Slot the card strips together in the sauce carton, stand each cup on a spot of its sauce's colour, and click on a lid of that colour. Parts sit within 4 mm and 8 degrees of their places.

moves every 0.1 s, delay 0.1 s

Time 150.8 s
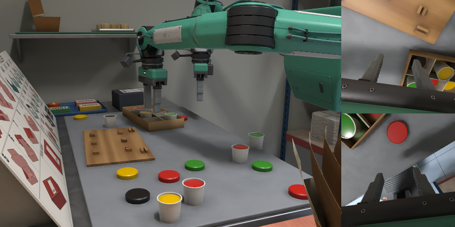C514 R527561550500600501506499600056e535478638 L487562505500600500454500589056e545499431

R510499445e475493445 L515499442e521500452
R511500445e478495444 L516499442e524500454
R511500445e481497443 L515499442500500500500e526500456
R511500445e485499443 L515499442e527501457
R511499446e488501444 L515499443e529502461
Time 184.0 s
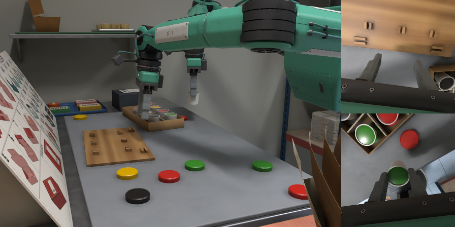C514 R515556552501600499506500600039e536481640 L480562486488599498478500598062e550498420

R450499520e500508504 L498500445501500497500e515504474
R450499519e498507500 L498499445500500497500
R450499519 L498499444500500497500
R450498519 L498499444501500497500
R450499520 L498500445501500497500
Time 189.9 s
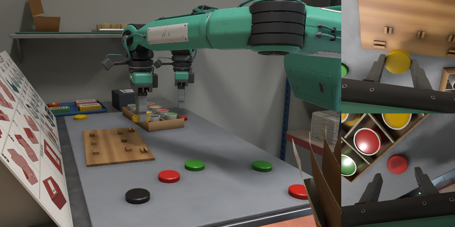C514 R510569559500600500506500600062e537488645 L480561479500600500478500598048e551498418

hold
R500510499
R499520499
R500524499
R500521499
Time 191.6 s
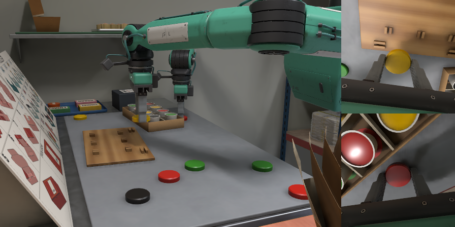C514 R509580559500600500506500600048e534494643 L480561479500600500478500598048e551498418

R501483500 L500498527
R501473502 L499498541
R503466505e508484506 L498498547
R506462514 L498498551
R510463523 L498498552e486502542
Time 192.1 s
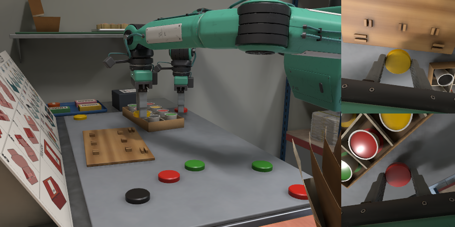C514 R510569561500600500506500600048e539488647 L479561496500600500478500598048e545499433

R515474534 L498498553e487499546
R517486541 L498498552
R518495543 L498498551
R517499539 L498498551
R514502531 L498500549
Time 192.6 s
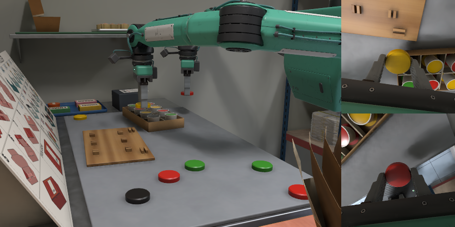C514 R517560578500600500506500600048e553489662 L478560521500600500478500598048e540499452

R510504523 L498502545e498505549
R506502512 L499506536e500506541
L500507526e501507531
R501499499 L501506513
hold
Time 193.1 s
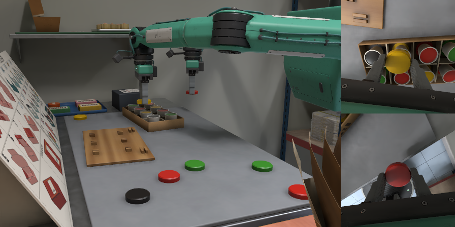C514 R521561588500600500506500600048e562494670 L477563543500600500478500598048e539502473

L501499499
hold
L502500500
L504506501
L506513501
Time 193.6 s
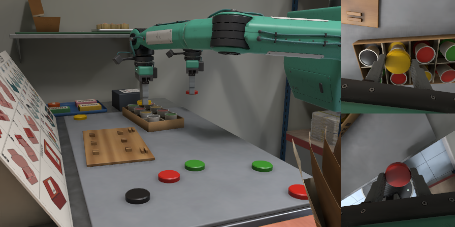C514 R521561588500600500506500600048e562494670 L477564544500600500478500598048e539503474

L505515500
L503513499
L502509500
L501506500
L501505500
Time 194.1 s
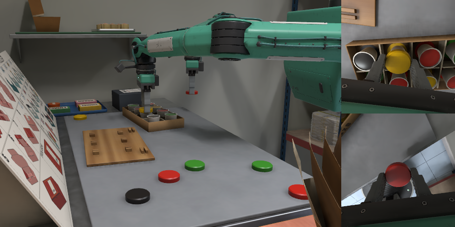C514 R521561588500600500506500600048e562494670 L478570545500600500478500598048e539506474

L501505499
L501507499
L501511499
L501512499
hold
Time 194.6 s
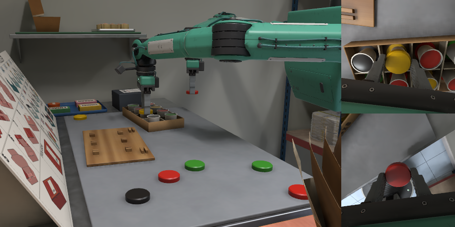C514 R521561588500600500506500600048e562494670 L478572545499600500478500598048e539507474

hold
L502505498
L502500498500500499510
L502499498500500499505
hold
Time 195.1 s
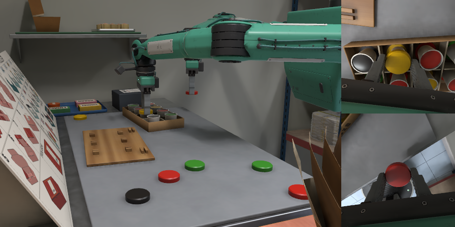C514 R521561588500600500506500600048e562494670 L478572544500600500478500598056e539508474

hold
R500498499 L502496499
R488498497e492494493 L502491499e499494502
R474498494e484491487 L503485497500500500509e500490499
R461498491e477491481 L509479488e500486484
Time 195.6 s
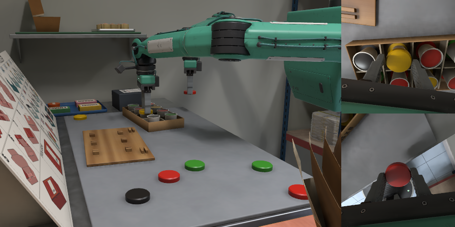C514 R518561588500600500506500600048e561493669 L479570544500600500478500598053e539507473

R453497488e473492477 L518477478
R450497488e472493474 L526482466
R449497488e472496473 L533490458
R451498489e473497472 L536496454
R453499489e475498472 L536498454
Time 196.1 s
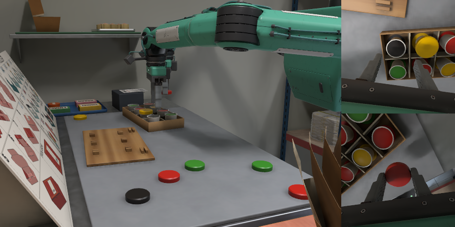C514 R490560582501600500506500600048e545488655 L492562527500600500478500598062e541498448

R462502491 L536499455
R472504494 L536500454
R486503497 L537500454
R496501499 L537500454e523497451
R501499500 L537499454e526496452
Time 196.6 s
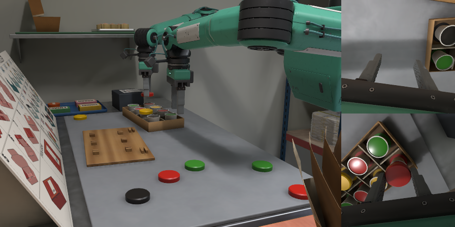C514 R477562579500600500506500600048e538489647 L509562503500600500478500598062e550496420

L536499454e528499454
L535500454e531500455
L536501454
L536500455
L536500455
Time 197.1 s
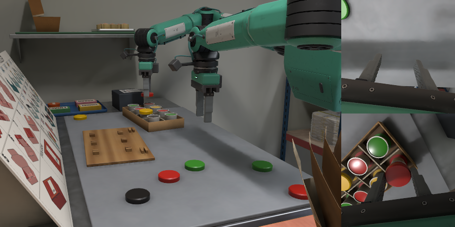C514 R477562579500600500506500600048e538489647 L525562482500600500478500598062e563495401

L536500454
L535500455e547503462
L535500455e550503465
L535501455e553504468
L534506457
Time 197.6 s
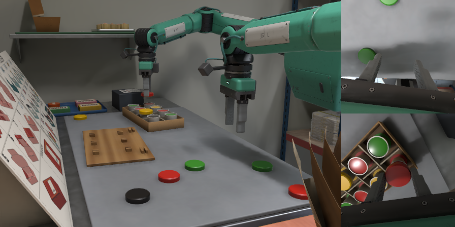C514 R477561579500600500506500600048e538489647 L545562456500600500478500598062e593497377

L531511461
L524517470
L516519481
L508512491
hold
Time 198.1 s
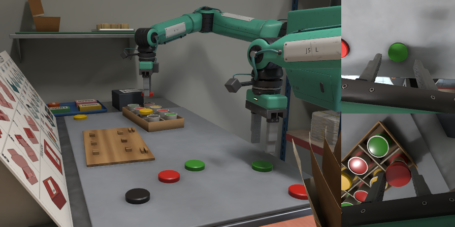C514 R477561579500600500506500600048e538489647 L555570443500600500478500598062e611503369

hold
hold
hold
R504506500 L501511502
R507514499 L501521504
R505517499 L501524504
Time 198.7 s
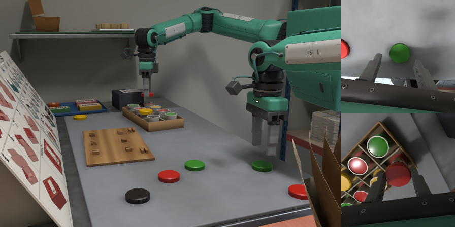C514 R478563579500600500506500600048e538490648 L555573443500600500478500598062e610505369

R502514500 L501521502
R501509500 L501515501
R501506500 L501510500500500501476e497500501
R501505500 Le498499501
R501506501 L501501500
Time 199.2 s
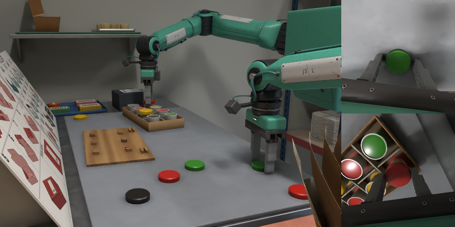C514 R479569579500600500506500600048e537492647 L555581444500600500478500598048e608506369

R501508501
R501510501
R501511501
hold
R501511501
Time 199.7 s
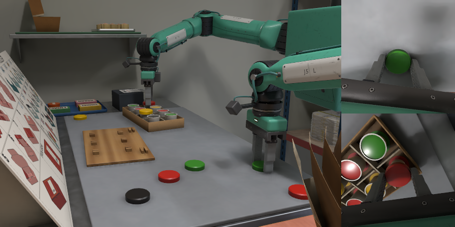C514 R479570579499600500506500600048e537493647 L556581444500600500478500598047e608507369

hold
R501510501
R501505502
R501500502500500500510
R501499502500500500505
R501497501
R501490500e500493498
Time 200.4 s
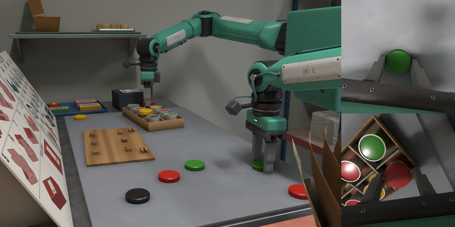C514 R478571579500600500506500600058e538493648 L556581444500600500478500598047e608507369

R501485500
R501487499
hold
hold
R500499500500500500471
